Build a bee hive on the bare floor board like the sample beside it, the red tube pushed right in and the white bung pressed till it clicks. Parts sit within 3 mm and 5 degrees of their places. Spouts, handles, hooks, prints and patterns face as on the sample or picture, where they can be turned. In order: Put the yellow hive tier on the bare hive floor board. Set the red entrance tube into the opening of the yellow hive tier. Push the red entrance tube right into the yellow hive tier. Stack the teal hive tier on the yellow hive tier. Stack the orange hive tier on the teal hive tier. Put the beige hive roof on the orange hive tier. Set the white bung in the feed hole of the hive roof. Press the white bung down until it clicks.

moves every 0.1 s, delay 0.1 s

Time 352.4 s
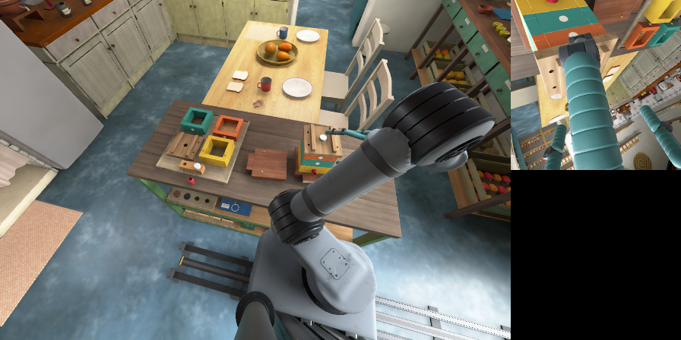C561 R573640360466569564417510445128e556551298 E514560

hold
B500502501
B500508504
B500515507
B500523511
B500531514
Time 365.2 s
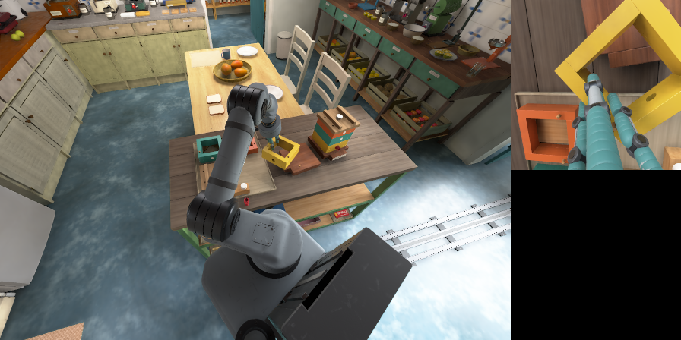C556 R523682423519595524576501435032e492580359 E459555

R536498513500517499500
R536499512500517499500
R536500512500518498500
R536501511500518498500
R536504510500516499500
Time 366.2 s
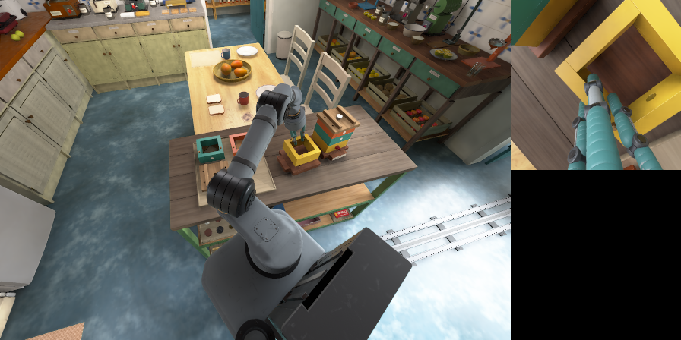C556 R554689433529595513537501407032e509595375 E459555

hold
R500499499
hold
R500501498498500500500
R500504497
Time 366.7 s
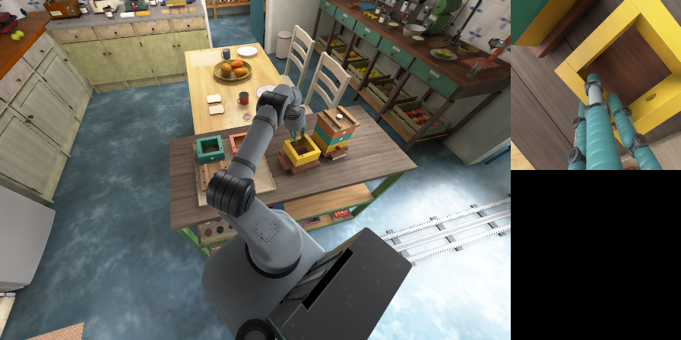C556 R554689433529595512537501407032e509595375 E459555

R501507497
R501507498498500499500
R500505498
R499504499
R500505499
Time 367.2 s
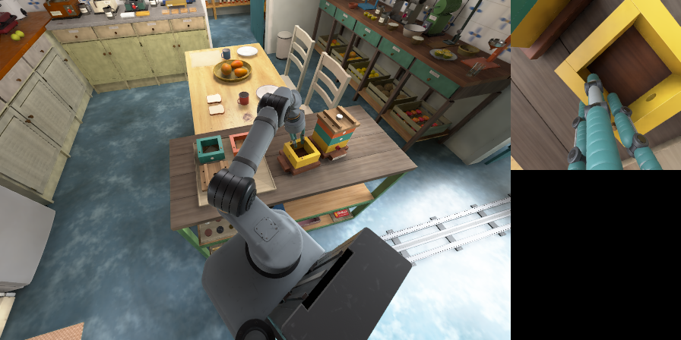C556 R554694432529595511537499407032e510598376 E459555

R500503499
R500501499499500500500
hold
hold
R500502500499500500516
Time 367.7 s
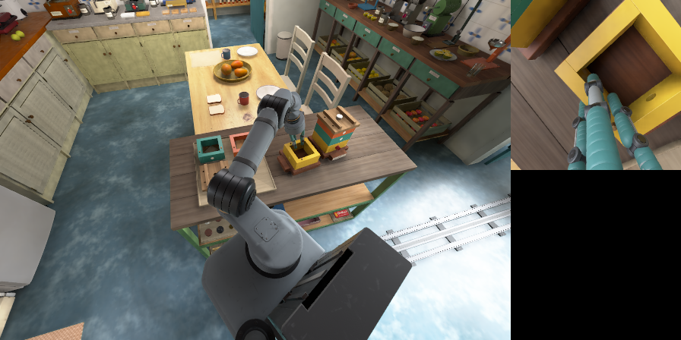C556 R555695432529595512537500407032e510599376 E459555

hold
hold
hold
hold
R499500499
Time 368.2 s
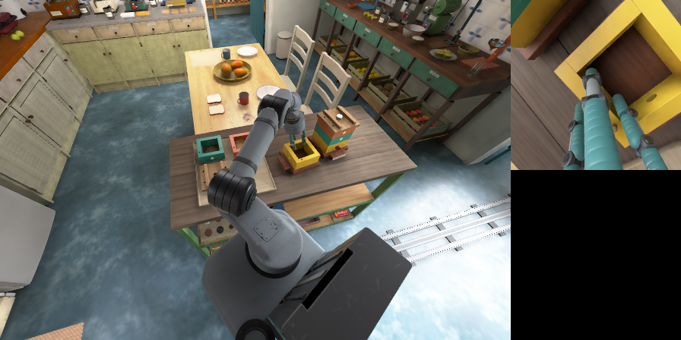C556 R555695432529595511537499407048e510599377 E459555

R498497499
R497492499
R495482498
R491470496
R487468490500501502500
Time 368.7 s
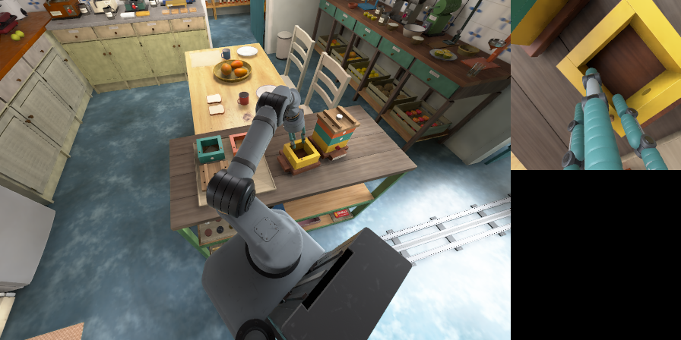C556 R551685431529595511537500407048e508593374 E459555

R482473483499502505500e491478484
R481483477498504510500
R479494473497506514500
R480502470496508516500
R480504470495508517500
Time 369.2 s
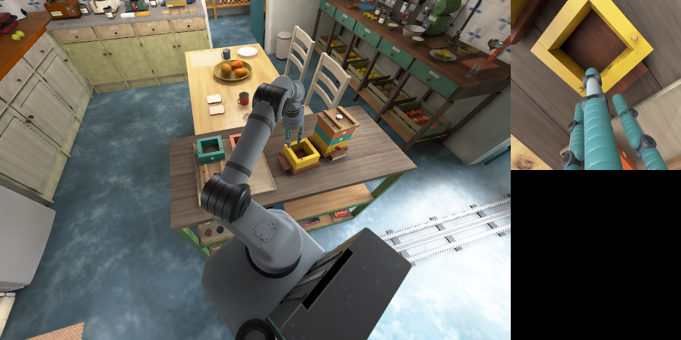C556 R541680419511599507528503404048e507583366 E459555

R479504470495508517500
R479504469495508517500
R479505469494507517500
R480505470494507517500
R481505470493508516500
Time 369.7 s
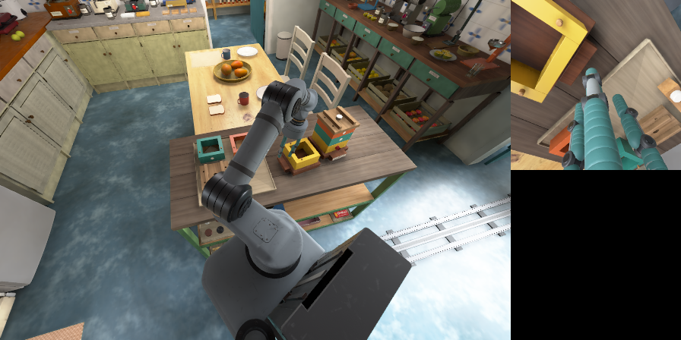C556 R530682402480598498514501401048e515580362 E459555

R480505470493507516500
R480506470493507516500
R481506470492507516500
R480506471492506516500
R481507471491506515500
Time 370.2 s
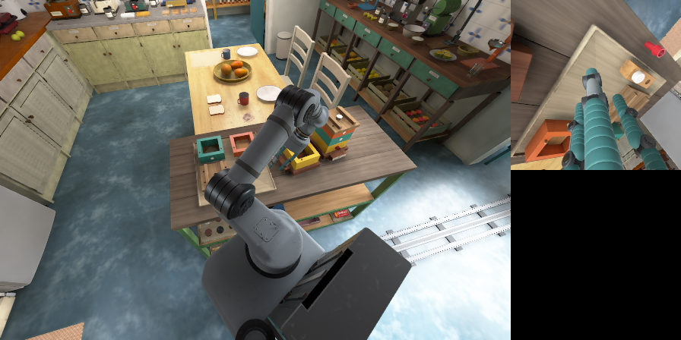C556 R519685386451587490502490401048e524583360 E459555

R481508471491506515500
R481509471491506515500e518520499
R481509472490506515500e518523499
R481509472490505515500
R481510472490504514500
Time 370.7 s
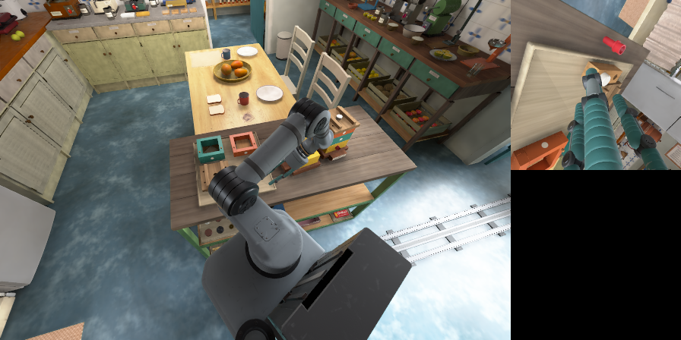C556 R507691369426565483496471404048e535594359 E459555

R482510472490504514500
R481510472490504513500
R479511473491503511500
R480511478494501508500
R485508487
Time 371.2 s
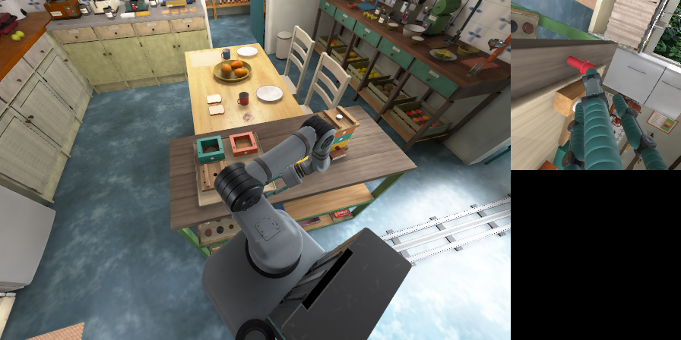C556 R496697355413545479499456410048e543608358 E459555

R491505494499500500500
hold
hold
hold
R500500500
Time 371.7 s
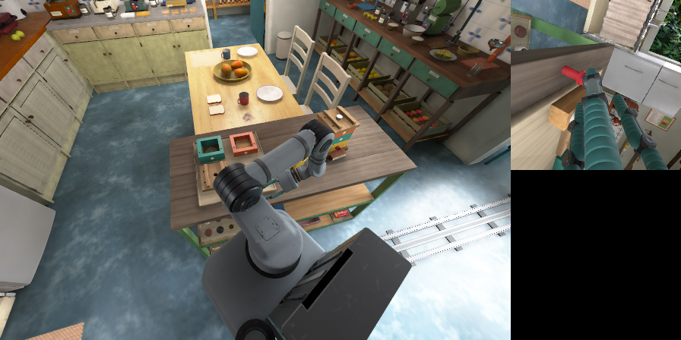C556 R495698354413545479499456410048e542609358 E459555

R499501500
R496503499
R492506497
R486509496
R482511495501500500500
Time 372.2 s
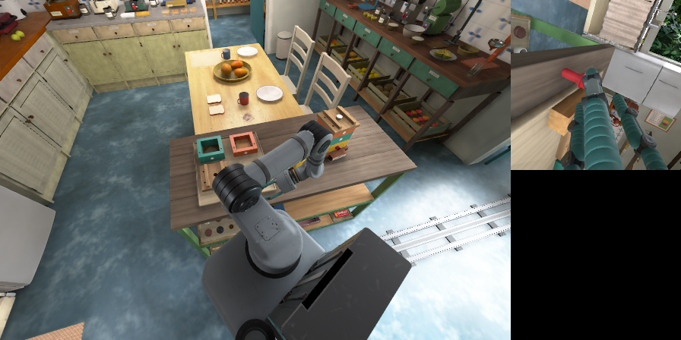C556 R491700353413545479499456410048e540611358 E459555

R484509496
R489506497
R495503498
hold
hold
